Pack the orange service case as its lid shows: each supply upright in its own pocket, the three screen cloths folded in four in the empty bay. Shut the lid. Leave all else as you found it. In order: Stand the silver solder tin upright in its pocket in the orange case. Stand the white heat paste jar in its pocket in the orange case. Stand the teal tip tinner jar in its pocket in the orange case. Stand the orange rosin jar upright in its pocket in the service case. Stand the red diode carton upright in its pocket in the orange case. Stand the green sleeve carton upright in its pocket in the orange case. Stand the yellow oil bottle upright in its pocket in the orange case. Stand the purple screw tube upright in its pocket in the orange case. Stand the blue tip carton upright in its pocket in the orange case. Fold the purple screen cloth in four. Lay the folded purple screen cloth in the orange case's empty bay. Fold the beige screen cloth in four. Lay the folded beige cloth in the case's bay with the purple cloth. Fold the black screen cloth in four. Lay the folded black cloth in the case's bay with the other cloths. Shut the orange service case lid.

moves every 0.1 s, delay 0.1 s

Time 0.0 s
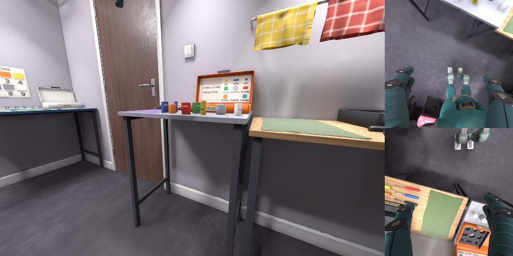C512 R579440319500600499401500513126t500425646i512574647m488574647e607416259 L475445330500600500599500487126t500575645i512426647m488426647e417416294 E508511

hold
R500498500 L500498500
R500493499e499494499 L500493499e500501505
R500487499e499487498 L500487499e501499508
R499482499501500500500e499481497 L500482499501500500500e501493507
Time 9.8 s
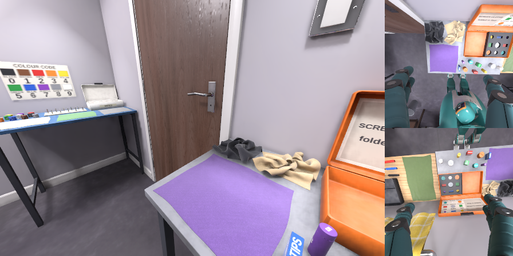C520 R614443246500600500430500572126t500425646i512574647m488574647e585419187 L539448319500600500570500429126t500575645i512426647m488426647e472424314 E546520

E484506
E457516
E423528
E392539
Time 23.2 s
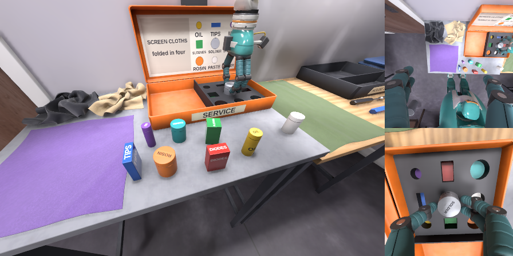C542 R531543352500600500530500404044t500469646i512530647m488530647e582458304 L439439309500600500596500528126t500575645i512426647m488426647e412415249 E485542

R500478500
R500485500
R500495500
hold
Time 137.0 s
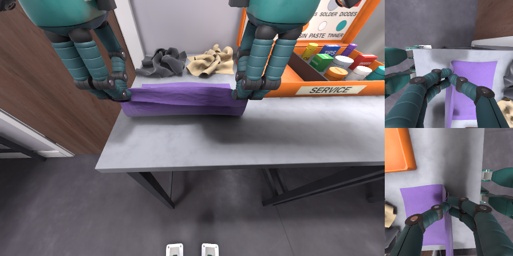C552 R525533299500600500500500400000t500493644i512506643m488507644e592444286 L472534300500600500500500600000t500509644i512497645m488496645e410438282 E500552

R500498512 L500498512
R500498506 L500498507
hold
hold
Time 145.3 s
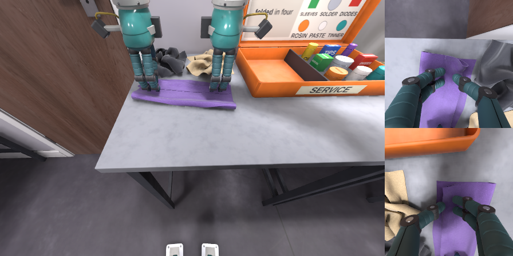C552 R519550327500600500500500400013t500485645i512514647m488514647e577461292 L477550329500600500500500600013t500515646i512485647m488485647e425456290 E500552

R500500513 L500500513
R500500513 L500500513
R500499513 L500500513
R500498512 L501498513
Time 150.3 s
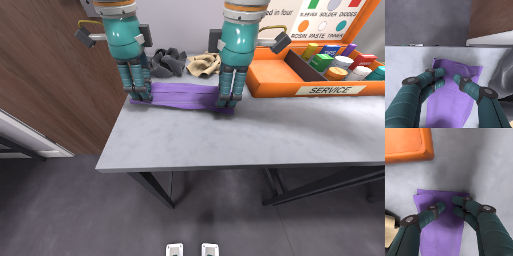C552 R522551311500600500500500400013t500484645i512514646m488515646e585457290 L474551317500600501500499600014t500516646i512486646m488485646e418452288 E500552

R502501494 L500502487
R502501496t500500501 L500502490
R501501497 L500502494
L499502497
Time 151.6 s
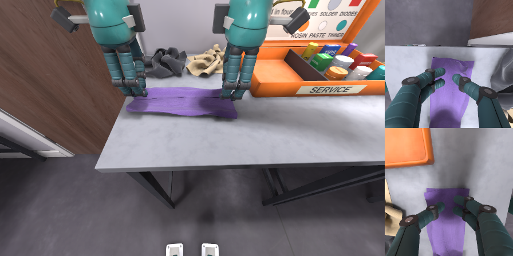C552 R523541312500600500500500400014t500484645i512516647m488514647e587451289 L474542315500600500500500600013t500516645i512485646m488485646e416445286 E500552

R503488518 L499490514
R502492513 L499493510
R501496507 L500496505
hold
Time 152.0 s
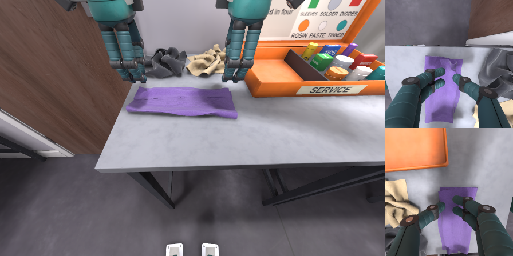C552 R524538318500600500500500400013t500485645i512515647m488514647e587450289 L473538319500600500500500600013t500516646i512485646m488485646e416444286 E500552

hold
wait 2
R500503501501500500500t500495501i500504500m500504500 L500502501t500504500i500496500m500496500
R500505503t500493501i500506500m500507500 L500505502501500500500t500506500i500494500m500494500
R499508504501500500500t500494500 L499508503502500500500
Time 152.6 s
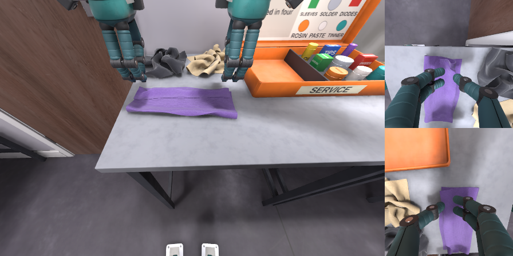C552 R524539319500600501500501400019t500481646i512518647m488517647e587451289 L473539320500600501500499600019t500519646i512482646m488482646e417445286 E500552

R499510506502500500500 L499509503503500500500
R499511506503500500500 L500510503
R498511506503500500500 L500511503502500500500t500501500i500499500
R498510504 L499510503502500500500
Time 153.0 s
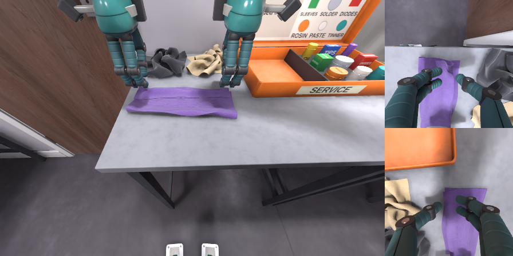C552 R524543321500600504500504400026t500478645i512521647m488521647e585454290 L473543321500600504500496600025t500522646i512479647m488480646e417447287 E500552

R499510503501500500500 L499509502
R500510501 L500509501
R500510500e497502501 L500510500
R500509500 L500510500
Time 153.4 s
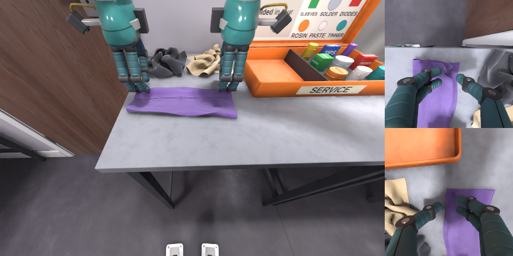C552 R523547322500600505500505400026t500478645i512521647m488521647e584456291 L473547322500600505500495600026t500522646i512479647m488479646e418449288 E500552

R500509501 L500509500
R500508500 L500507500
R500505500 L500505500
R500503500
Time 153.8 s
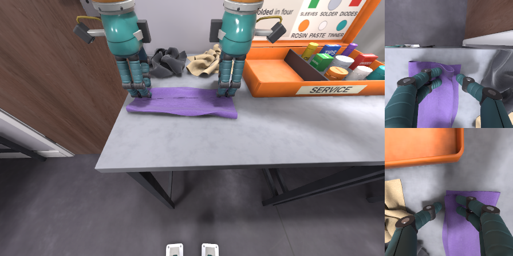C552 R523550322500600505500505400026t500478645i512521647m488521647e583457291 L473550322500600505500495600026t500522646i512479646m488480646e418451288 E500552

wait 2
Ri500501500
Rt500504500i500496500m500496500 Lt500495500i500503501m500503501
Rt500505500i500495500m500495500 Li500504501m500504501
Rt500505500m500495500 Lt500494500i500504500m500504500
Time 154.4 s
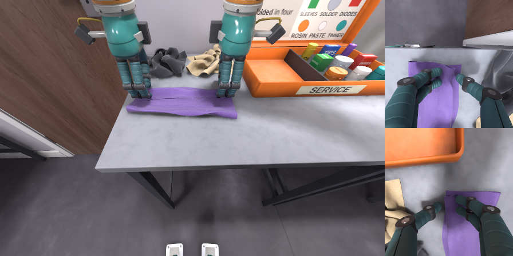C552 R523550322500600505500505400022t500480645i512519646m488519647e583457291 L473550322500600505500495600022t500520646i512481647m488481647e418451288 E500552

Rt500505500i500495500m500495500 Lt500495500i500505500m500506500
Rt500505500i500496500m500495500 Lt500495500i500505500m500506500
Rt500505500i500496500m500495500 L500501501t500495500i500505500m500505500
Rt500505500i500496500m500495500 Lt500494500i500505500m500506500
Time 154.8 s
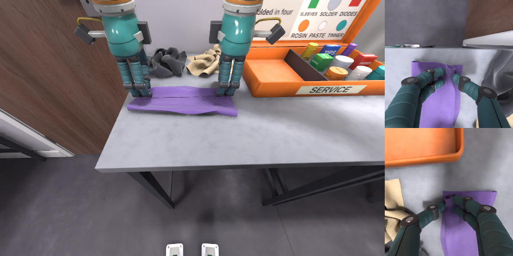C552 R523550322500600505500505400011t500486645i512514646m488514647e583457291 L473550322500600505500495600011t500514646i512486647m488487647e418451288 E500552

Rt500505500i500496500m500495500 Lt500494500i500505500m500506500
Rt500505500i500496500m500495500 Lt500494500i500506500m500506500
Rt500505500i500496501m500495500 Lt500494500i500506500m500506500
Rt500506499i500496500m500494499 Lt500493499i500506499m500506499
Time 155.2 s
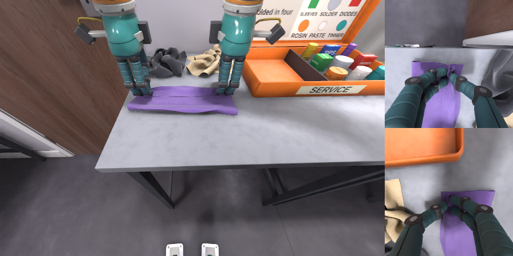C552 R523550322500600505500505400002t500490646i512510647m488509647e583457291 L473550322500600505500495600000t500509647i512489647m488493647e418451288 E500552

Rt500506500i500494500m500494500 Lt500495498i500502499m500506499
Rt500502499i500494499m500494499 Lt500489495i500508497m500507497
Rt500503498i500498499m500496499 Lt500481490i500514494m500513493
Rt500512494i500492496m500492496 Lt500476486i500519491m500518490
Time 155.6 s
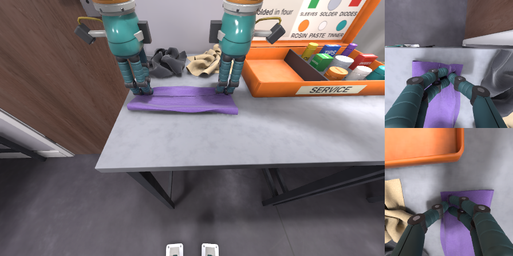C552 R523550322500600505500505400000t500491647i512508648m488505648e583457291 L473550322500600505500495600000t500507647i512492647m488496647e418451288 E500552

Rt500521490i500486494m500487493
Rt500526486i500482491m500483490
Lm500516492
Ri500483492m500484492
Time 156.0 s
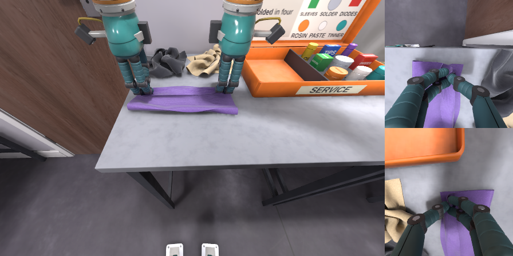C552 R523550322500600505500505400000t500493646i512507646m488503646e583457291 L473550322500600505500495600000t500506646i512492647m488497646e418451288 E500552

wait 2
Rt500505496i500494496m500499498
hold
Rm500498497
Ri500493496m500496497
Ri500492495m500495496
Rm500495496
Ri500492495m500495496
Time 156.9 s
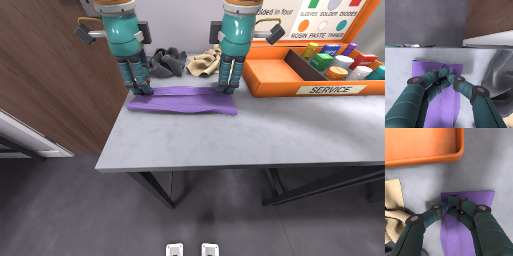C552 R523551322500600505500505400000t500492645i512506644m488504644e583457291 L473550322500600505500495600000t500506646i512492647m488497646e418451288 E500552

Rm500494496
Rm500494496
R500500500
hold
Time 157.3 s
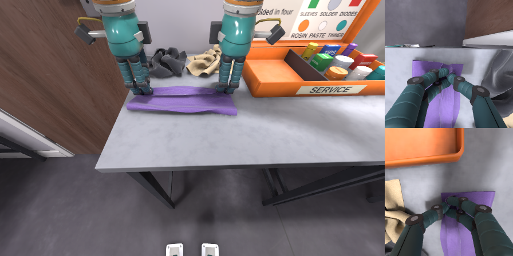C552 R523551322500600505500505400000t500492645i512506643m488500641e583457291 L473550322500600505500495600000t500506646i512492647m488497646e418451288 E500552

hold
Lt500493495i500507496m500500498
Lt500496496
Lm500501498
Li500508496m500504497
Li500508495m500505496
hold
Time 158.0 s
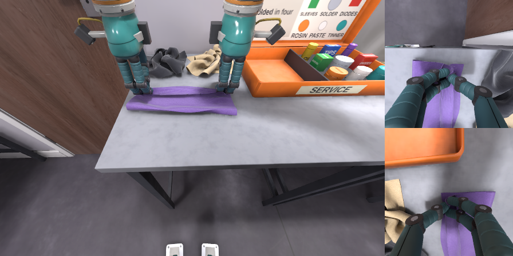C552 R523551322500600505500505400000t500492645i512506643m488500641e583457291 L473550322500600505500495600000t500507644i512494644m488497643e418451288 E500552

Li500508495m500505496
Li500509495m500506496
Lm500506496
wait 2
R500497499 L500498499
R500493498 L500494498
R500489497 L500489497
R500487495 L500487496
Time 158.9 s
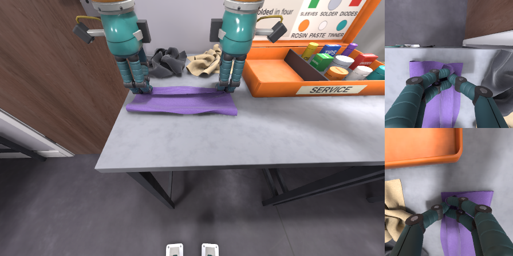C552 R523549321500600505500505400000t500492645i512506643m488500641e584456291 L473549321500600505500495600000t500508644i512494644m488498641e417450288 E500552

R500486493499500500500 L500487495499500500500
R500487492498500500500 L500487495498500500500
R500488492497500500500 L500488494497500500500
R500488492497500500500 L500489493497500500500
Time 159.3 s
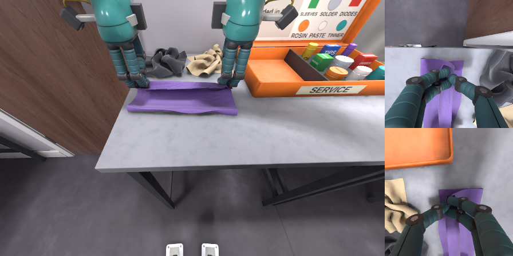C552 R523543318500600503500503400000t500492645i512506643m488500641e586452290 L473543319500600503500497600000t500508644i512494644m488498641e416446287 E500552

R500490493497500500500 L500492494498500500500
R500493494 L500494496498500500500
R500497497 L500497498
hold
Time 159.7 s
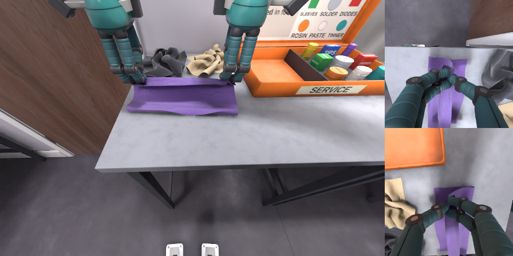C552 R523539316500600500500500400000t500492645i512505643m488500640e587450289 L473540317500600500500500600000t500508644i512494644m488498641e415445286 E500552

hold
hold
R500496496 L500496496e500494498
R500492491 L499492491e497490496
R500487485 L499487486
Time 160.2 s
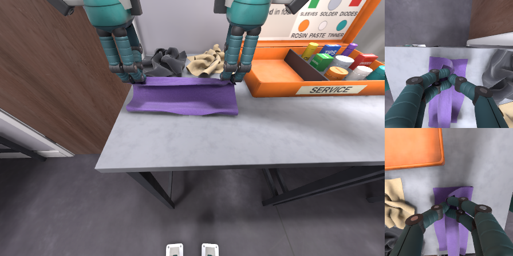C552 R523538314500600500500500400000t500492645i512505643m488500640e588449289 L473538316500600500500500600000t500508644i512494644m488498641e415443285 E500552

R501485481 L500485481
R501482481 L500482480
R501482481 L500481481
R500481481 L499481482
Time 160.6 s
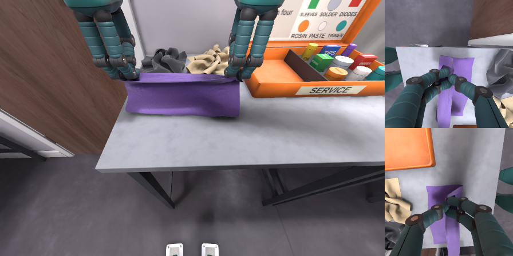C552 R524531307500600501500501400000t500492645i512506643m488500640e591444287 L473532308500600500500500600000t500508644i512494644m488498641e411437282 E500552

R500480482 L499480482
R500479483 L499480483
R501479484 L499479484
R501478485 L499478485
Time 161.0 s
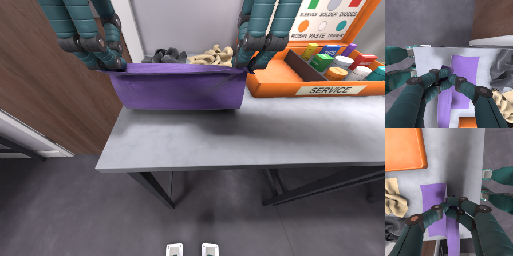C552 R524522299500600501500501400000t500492645i512506643m488500640e593438284 L473523300500600500500500600000t500508644i512494644m488498641e408432278 E500552

R500478485 L500478485
R500478486e502483493 L500478486e496484490
R500477487 L499477487
R500476489 L499476489
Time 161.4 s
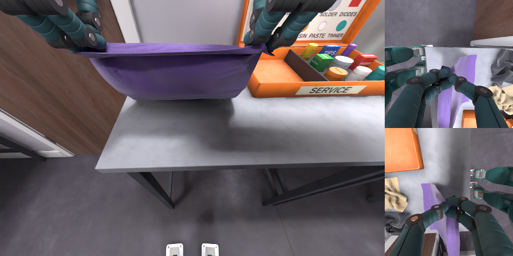C552 R524512293500600501500501400000t500492645i512506643m488500640e595431281 L473513294500600500500500600000t500508644i512494644m488498641e406425274 E500552

R501476491 L500476491
R500474493 L500475493
R500475494 L500475494
R500479495 L499479496
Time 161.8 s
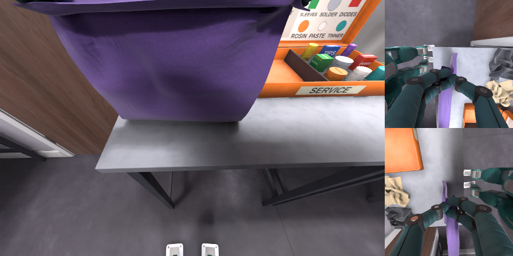C552 R524502289500600500500500400000t500492645i512505643m488500640e596425278 L473502290500600500500500600000t500508644i512494644m488498641e404420270 E500552

R500486497 L499486497
R500493499 L500493499
hold
hold
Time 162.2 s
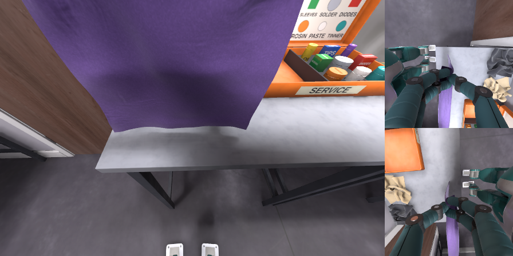C552 R524496288500600500500500400000t500492645i512505643m488500640e596424277 L473497289500600500500500600000t500508644i512494644m488498641e404419268 E500552

L500500500
hold
hold
hold
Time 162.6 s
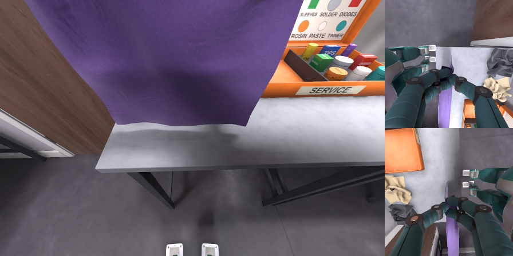C552 R524496288500600500500500400000t500492645i512505643m488500640e596424277 L473497289500600500500500600000t500508644i512494644m488498641e404419268 E500552

hold
hold
hold
hold
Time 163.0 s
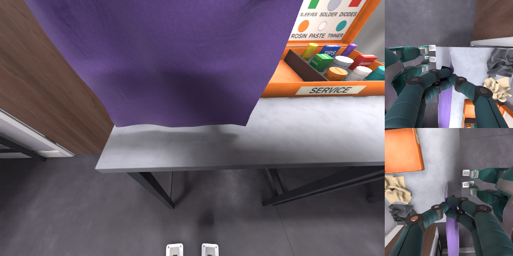C552 R524496288500600500500500400000t500492645i512505643m488500640e596424277 L473497289500600500500500600000t500508644i512494644m488498641e404419268 E500552

R500503502 L500504502
R500508505 L500508505
R500514508 L500513508
R500516511 L500516510
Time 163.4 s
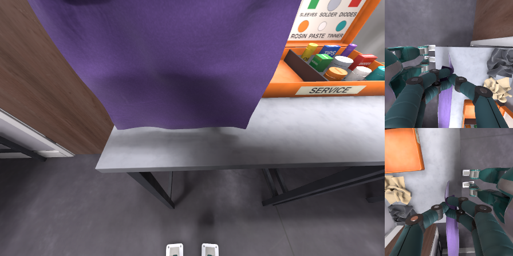C552 R524499289500600500500500400000t500492645i512505643m488500640e596426278 L473499291500600500500500600000t500508644i512494644m488498641e404421270 E500552

R500516513 L500517513e505506507
R501514516 L500514516
R501513517 L500513517
R500514517 L500513517
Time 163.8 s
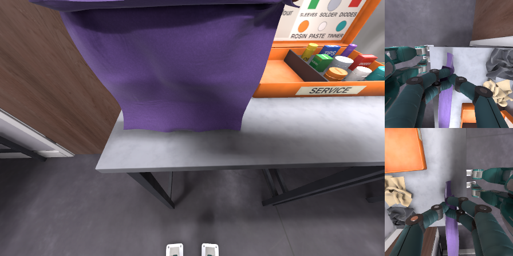C552 R524505295500600500500500400000t500492645i512505643m488500640e595430280 L473506297500600500500500600000t500508644i512494644m488498641e406424273 E500552

R500514516 L500513517
R500514515 L500515515
R500515515500500500500 L500516514
R500516514 L500516514
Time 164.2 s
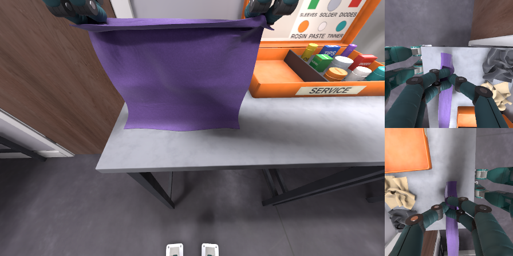C552 R524512302500600500500500400000t500492645i512505643m488500640e593435283 L473513303500600499500501600000t500508644i512494644m488498641e408428277 E500552

R500516515e495507505 L500515515
R501516515 L500515515
R500515514 L500516514
R500515514 L500516514
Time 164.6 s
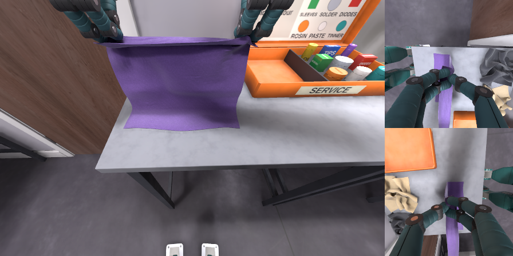C552 R524519309500600500500500400000t500492645i512505643m488500640e591438285 L473519310500600499500501600000t500508644i512494644m488498641e411433280 E500552

R500516514 L500516514
R500516514 L500516514
R500515515 L500515515
R500515514 L501515514
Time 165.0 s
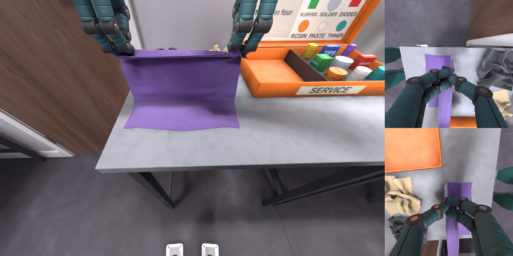C552 R524525315500600500500500400000t500492645i512505643m488500640e589443287 L473526316500600500500500600000t500508644i512494644m488498641e413438283 E500552

R500513511 L501512511
R501509508 L500509508
R500504504
R500501501 L500501501
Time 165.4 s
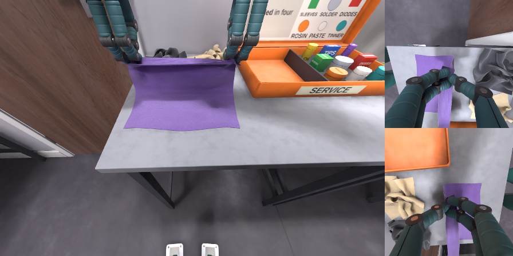C552 R524530319500600500500500400000t500492645i512505643m488500640e587446288 L473531320500600500500500600000t500508644i512494644m488498641e415441285 E500552

L500500500
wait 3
R500500500
R500501498 L500501498
R500503495 L500502495e500497499
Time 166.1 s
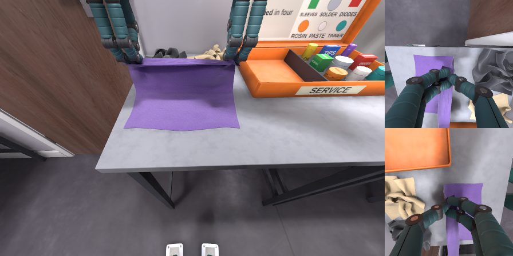C552 R524530319500600500500500400000t500492645i512505643m488500640e587447288 L473531320500600500500500600000t500508644i512494644m488498641e415441285 E500552

R501505491 L500505491e499497499
R501506486 L500506486
R500509484 L499509483
R500509483 L499509484
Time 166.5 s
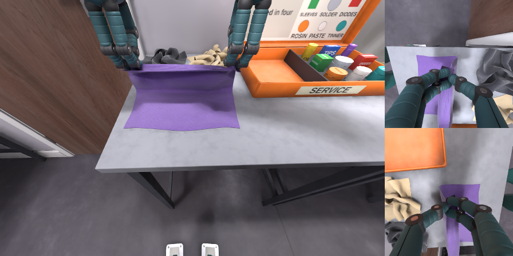C552 R524533314500600500500500400000t500492645i512505643m488500640e589447288 L473533316500600500500500600000t500508644i512494644m488498641e414441284 E500552

R501510484 L500510484
R501511485 L500511484
R501513485 L500513485
R500514486 L499514486
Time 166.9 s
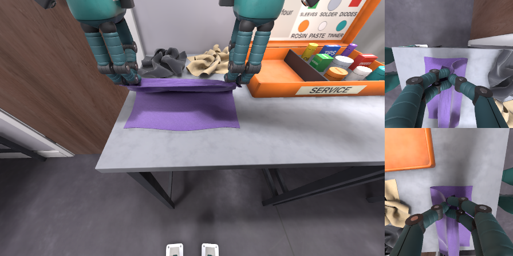C552 R524537308500600500500500400000t500492645i512505643m488500640e590449288 L473538309500600500500500600000t500508644i512494644m488498641e413442284 E500552

R499514487 L500514487
R500514487 L500514488
R501515488e498505501 L500515489
R500516489e497506502 L500516489
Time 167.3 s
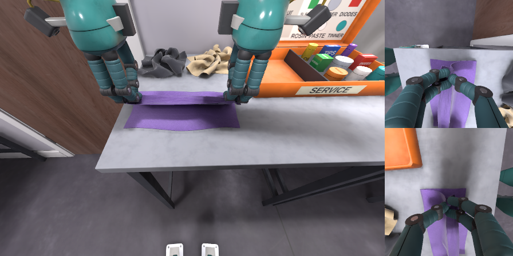C552 R524544302500600500500500400000t500492645i512505643m488500640e590452288 L473544303500600500500500600000t500508644i512494644m488498641e413445285 E500552

R500515492e497507502 L500515491
R500513494 L499512494
R500507497 L499507496
L500504498
